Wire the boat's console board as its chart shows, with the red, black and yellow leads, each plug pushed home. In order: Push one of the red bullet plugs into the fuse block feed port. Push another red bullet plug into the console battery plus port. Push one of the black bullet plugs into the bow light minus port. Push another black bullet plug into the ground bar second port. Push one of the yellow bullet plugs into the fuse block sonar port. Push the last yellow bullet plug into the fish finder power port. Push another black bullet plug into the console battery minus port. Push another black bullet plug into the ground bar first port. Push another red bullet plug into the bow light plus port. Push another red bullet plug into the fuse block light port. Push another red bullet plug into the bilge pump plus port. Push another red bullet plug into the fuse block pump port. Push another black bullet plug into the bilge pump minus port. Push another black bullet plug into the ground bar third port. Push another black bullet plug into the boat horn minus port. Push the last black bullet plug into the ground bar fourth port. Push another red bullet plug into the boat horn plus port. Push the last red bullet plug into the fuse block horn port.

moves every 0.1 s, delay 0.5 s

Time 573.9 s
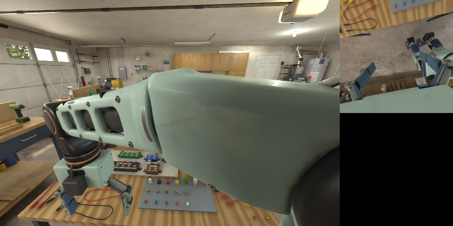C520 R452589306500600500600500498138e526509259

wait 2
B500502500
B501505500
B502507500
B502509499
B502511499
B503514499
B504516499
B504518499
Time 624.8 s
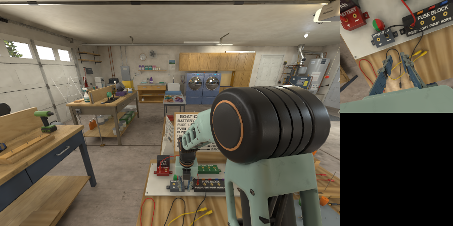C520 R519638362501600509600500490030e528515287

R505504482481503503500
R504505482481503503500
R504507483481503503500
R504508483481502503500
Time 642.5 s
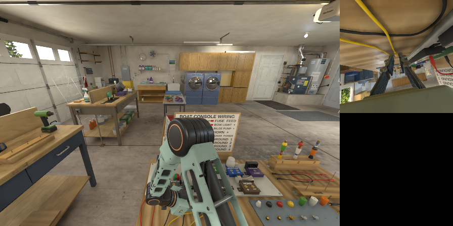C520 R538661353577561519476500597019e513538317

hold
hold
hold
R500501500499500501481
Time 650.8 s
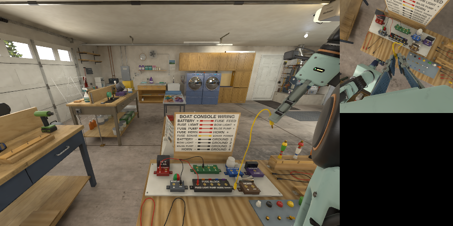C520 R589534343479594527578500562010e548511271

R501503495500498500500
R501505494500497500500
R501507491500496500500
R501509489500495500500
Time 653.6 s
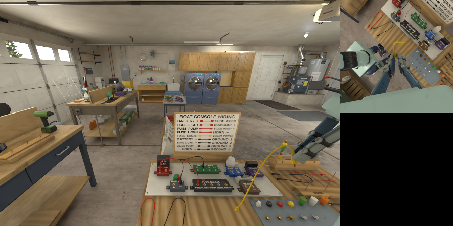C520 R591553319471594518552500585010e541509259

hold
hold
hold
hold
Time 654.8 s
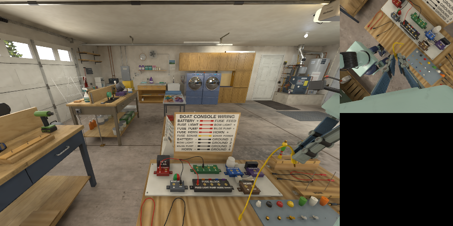C520 R591553319471594518552500585010e541509259

hold
hold
hold
hold
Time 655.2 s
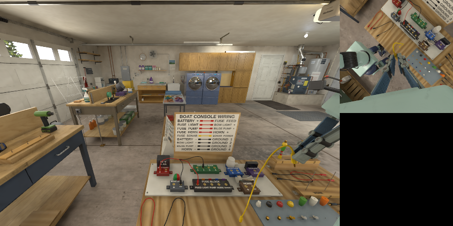C520 R591553319471594518552500585010e541509259

hold
hold
hold
R500505500
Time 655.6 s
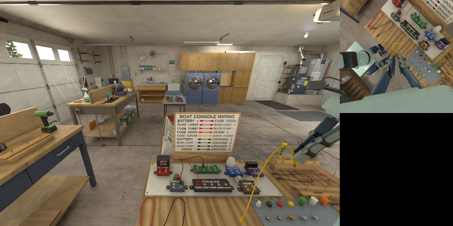C520 R591553319471594518552500585010e541509259

R500511500
R500520501
R499528502
R496533506
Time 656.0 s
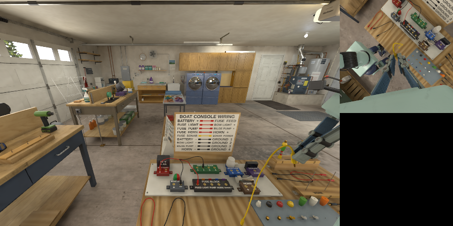C520 R591553319471594518552500585010e541509259

R493535512
R489533519
R487530524
R486527526
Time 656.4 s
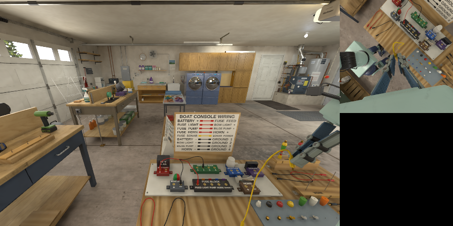C520 R591558319471594518552500585010e540509258

R485527528
R485526527501502500500
R486526526501505501500
R488526525502509502500
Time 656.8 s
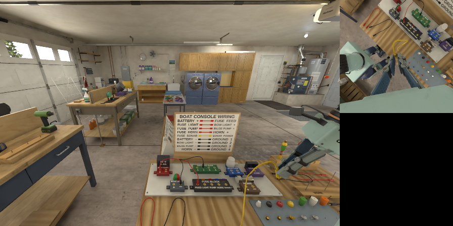C520 R588573325470594518552500585010e540509258

R490526525502512502500
R491526524503515503500
R492525523504517503500
R493525522504518503500
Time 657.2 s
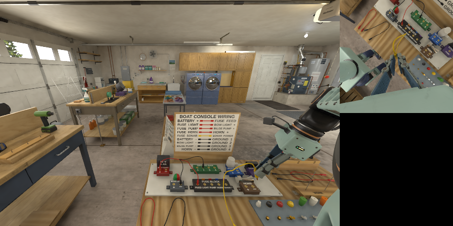C520 R582585337471594518553500585010e541509262

R493525522504519503500
R494526523504519502500
R496525523505518502500
R498526523505518502500
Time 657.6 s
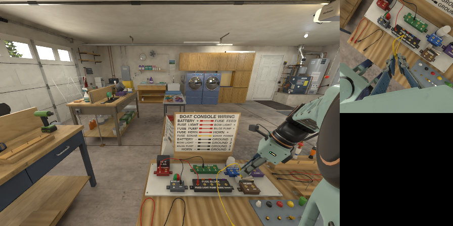C520 R577597348471592525566500575010e542509265

R500526523505519502500
R501526523505519501500
R502525523505518501500
R503525522505518500500
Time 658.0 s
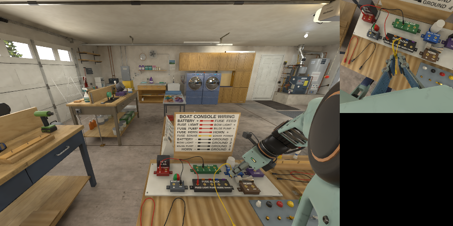C520 R574608358476589538585500553010e543510268

R503525520505517500500
R506524516504514500500
R511523512503510500500
R515522506502505500500
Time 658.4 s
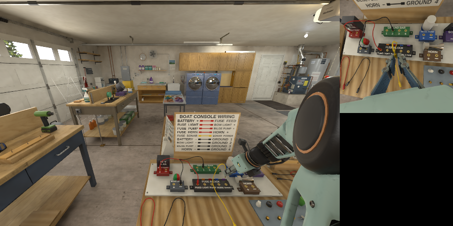C520 R573620369485585550596500528010e544511273

R516521502501502500500e522509512
R514517501e520508509
R511514500
R506510500
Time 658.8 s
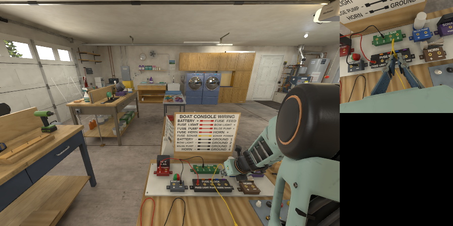C520 R575631378498582558600500503010e547513281

R502506500
hold
hold
R500500500
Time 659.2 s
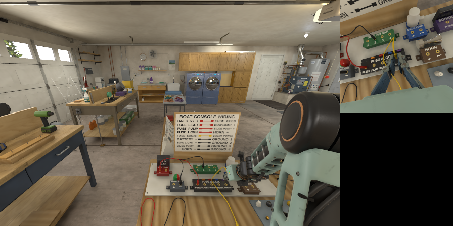C520 R581640379501581559600500498010e555517287

hold
hold
hold
hold
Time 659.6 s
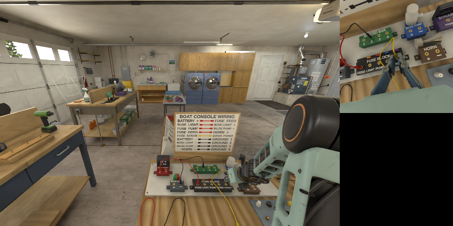C520 R583644379501581559600500498010e558519288

R500502501501500500500
R501504501502500500500
R501506501502500500500
R501506501503500500500
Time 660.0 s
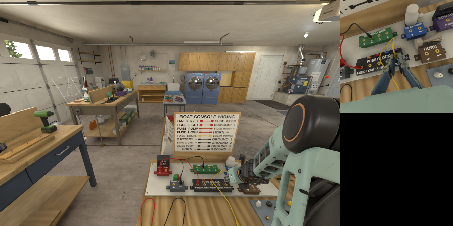C520 R583644379501581559600500498010e558519288

R501505500
R501505499
R500505500
R500505500
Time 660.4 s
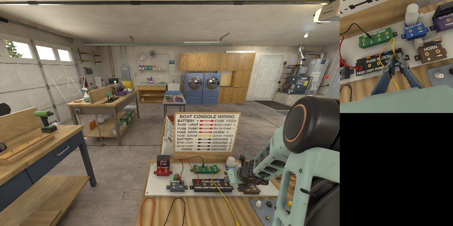C520 R584644380501580560600500498010e559519289

R500503500
R500502500
hold
hold
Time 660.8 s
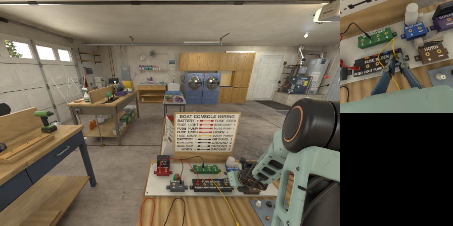C520 R584647380501578562600500498010e560520291

R500504500
R500506500
R500509499
R500511499e504505507
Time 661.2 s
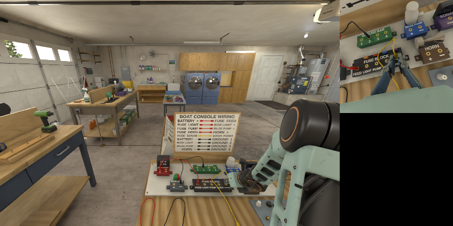C520 R584648380501578563600500498010e561521292

R500514499e504506508
R500516499e503507510
R500515499e503506509
R500513499e503505507
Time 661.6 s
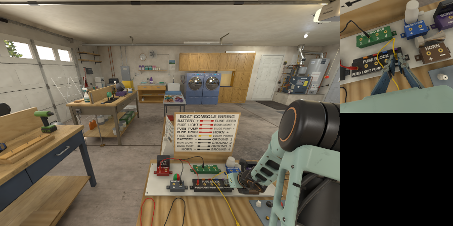C520 R584649380501578563600500498010e561521293

R500509499e503502503
R500505500e502500499
R500502500e502500497
R500499500e502499496
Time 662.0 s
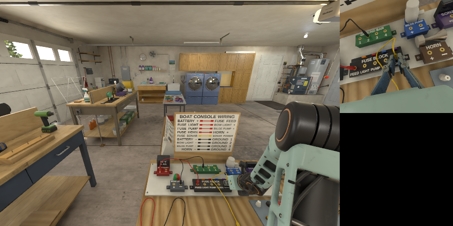C519 R584651380501576565600500498010e561523296

hold
R500498500
hold
hold
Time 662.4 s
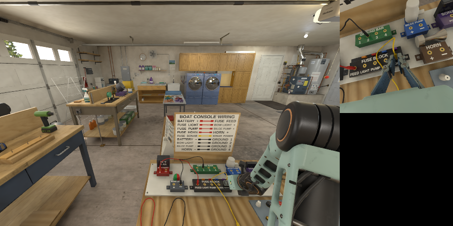C520 R584651380501577563600500498010e561522295

R500499500500500500515
hold
hold
hold
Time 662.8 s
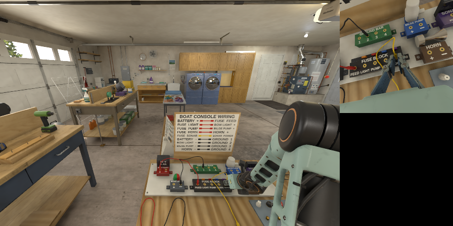C520 R584651380501578562600500498010e562522293

R500500500
hold
R500498499
R500495498
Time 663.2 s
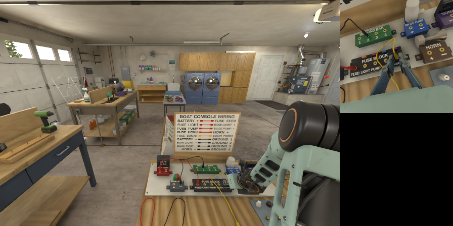C520 R584651380501578562600500498022e562522293

R500489496499500500500
R499483495498499500500
R499479495497498500504
R500481496496498500500
R500485497495498500500
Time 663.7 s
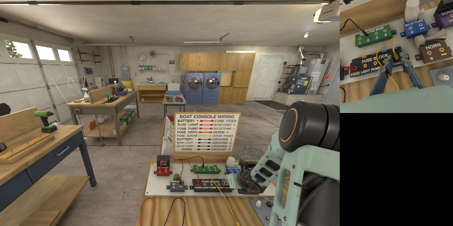C520 R584650380501578562600500498026e562522293

R498485497493497500500
R497481496489495500500
R497478494485494500500
R497479492484493499500
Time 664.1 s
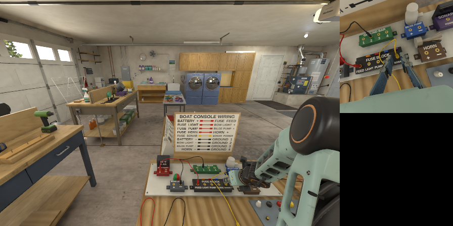C520 R584643378500580560600500499027e560518286

R496479490483493498500
R494480489483493497500
R492481488484493497500
R490483486484493497500
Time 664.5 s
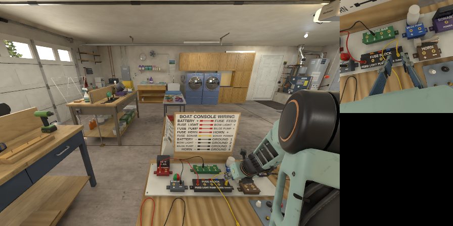C520 R583636376497586551600500505030e551516286

R489485485483493497500
R487489484483493496500
R486493482484493496500
R485496481485493496500
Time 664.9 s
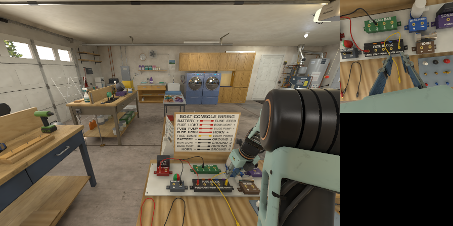C520 R581626372496596527599500515030e545515287

R485501481485493495500
R486506482484493495500
R487510484484493494500
R490515487485493494500
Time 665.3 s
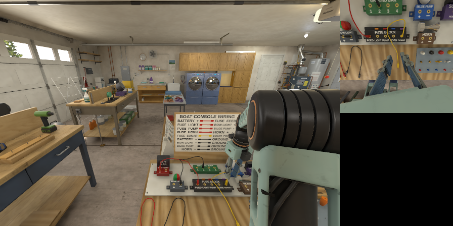C520 R576619365500600502597499526030e541516290

R492519489486493494500
R495520493488494494500
R497518496490495495500
R498514498494497497500
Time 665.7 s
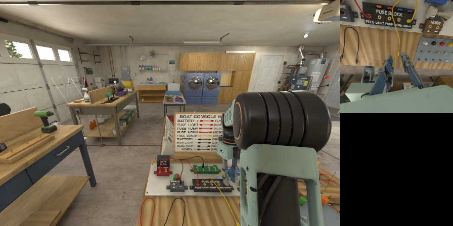C520 R570619357508598479593500536030e538518294

R500510499497499499500
R500505499
hold
hold
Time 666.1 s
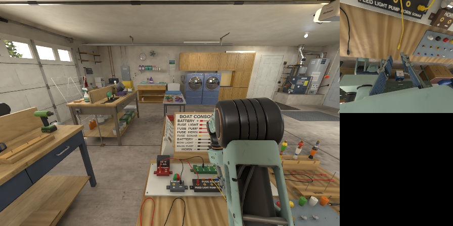C520 R566627352520590461589499545030e534523303

hold
R502501500499501499500
R504502500498503499500
R507505500497506498500
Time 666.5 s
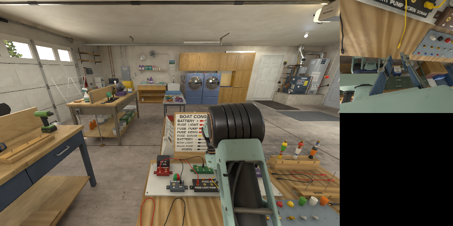C520 R566631351524587456588500548030e532526308

R510508500495509498500
R512512500493512497500
R514516500492513497500
R513518499492514498500
R513517499492514498500
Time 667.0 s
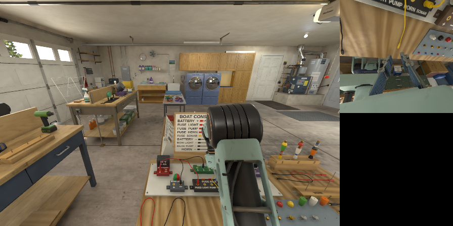C520 R567632351524586454589500546030e533527309

R512518499492513498500
R510519499492513498500
R508520500493512499500
R506520500495509500500
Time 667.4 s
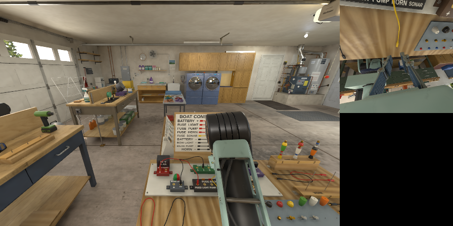C520 R572637351518580443595500530030e536536319

R504519500497506500500
R502517500498503500500
R500512500
R500507500
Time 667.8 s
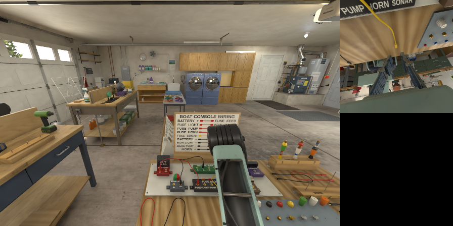C520 R577645351507571430600500509030e542550330

hold
R500501500
hold
hold
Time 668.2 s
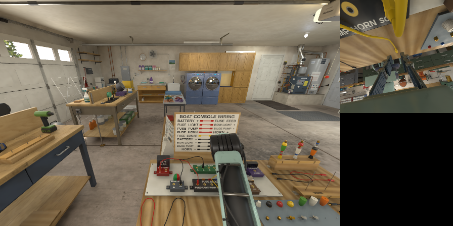C520 R579653351499567426600500499030e547561335

R500502496500500500494
R501504491
R501507485
R501509481500501500500
R501510482
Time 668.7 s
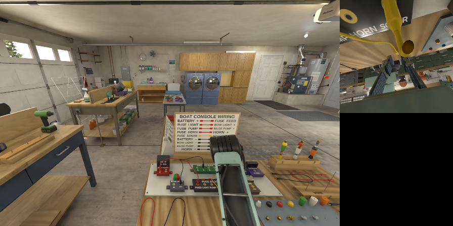C520 R579655351499567426600500499030e547562336

R501510486
R500510491
R500508495
R500505498
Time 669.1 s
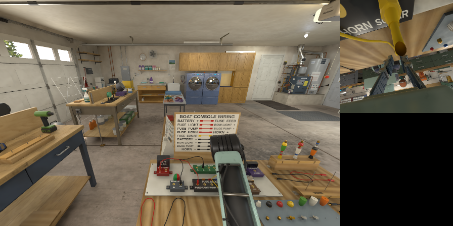C520 R579657347499567426600500499024e546560335

R500503499
hold
R500501500500500500477
hold
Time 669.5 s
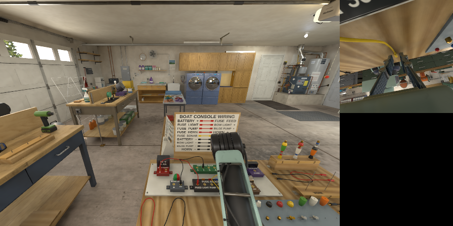C520 R579662341499567426600500498024e547558334

hold
hold
hold
hold
hold
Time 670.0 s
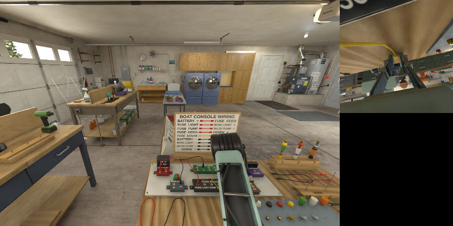C520 R579663340499567426600500498023e547559334

hold
R500497500
R500493500501500500500
R501485501503500500500
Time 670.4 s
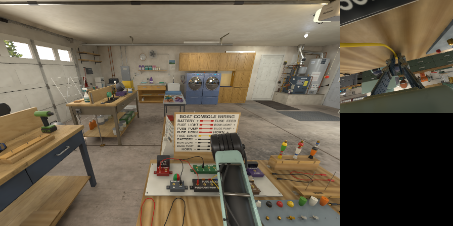C520 R579663340499567425600500499011e547559334

R502478502505500500500
R505470505509500500500
R508466508512500500500
R513466513515500500500
R517468518517500500500
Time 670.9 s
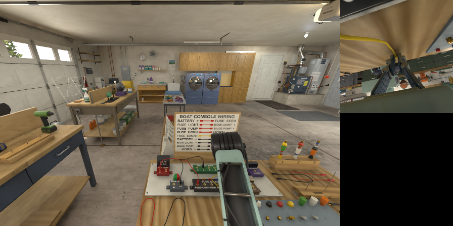C520 R579661340499568426600500499010e546558334

R521472521518501500500
R524475525518501499500
R526479527518500500500
R527483527518500500500
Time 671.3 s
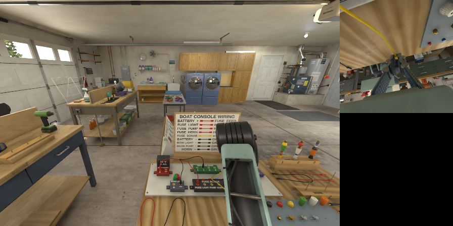C520 R582648343499578438600500499010e546545326

R529485529518500499500
R530487530518500499500
R529491530518500500500
R530492530519500500500
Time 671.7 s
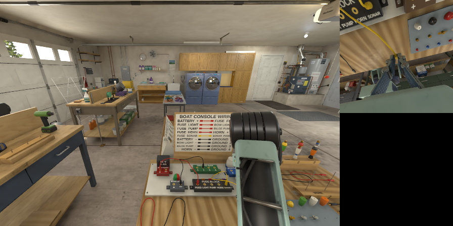C520 R592635353499592461600500498010e549533315

R530494531519500499500e513499494
R531496531519500499500e514502495
R531498531519500499500
R531500531519500500500
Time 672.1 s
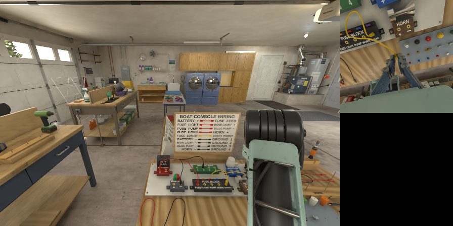C520 R605629366500599487600500498010e554530309

R531502531519500500500
R531504531519500499500
R530507531519501499500
R528510530518501500500
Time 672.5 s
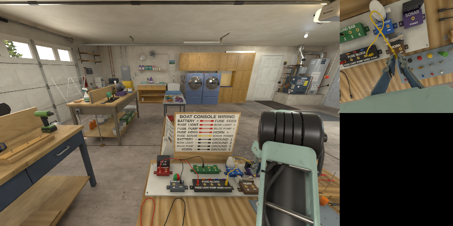C520 R618626379500599515600500498010e561530306

R525516526517500500500
R521521521516500499500
R513523514512500499500
R507524508508500500500
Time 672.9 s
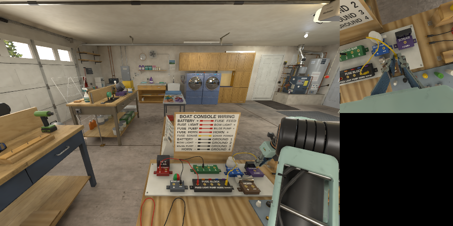C520 R632627392501591541600500498010e571534305

R502522504
R500517501
R499512501
R500508500
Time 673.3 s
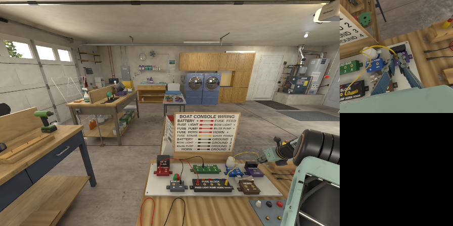C520 R643634403502579562600500498010e584541303

hold
hold
hold
hold
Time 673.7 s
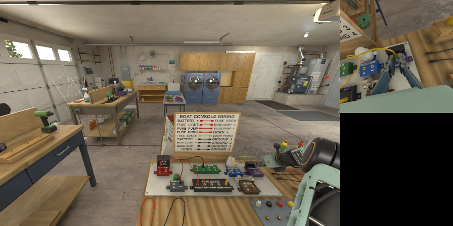C520 R644642404501575566600500498010e590547302

hold
R499503500501500500500
R499505500
R500507500
R500507500
R499507500
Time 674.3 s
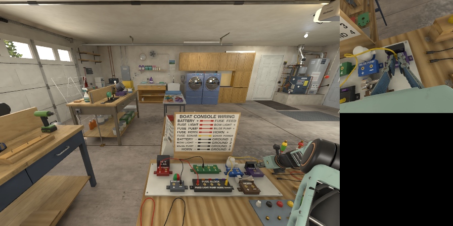C520 R644644404501575566600500498010e591548302

R499506500
R500504500
R500503500
hold
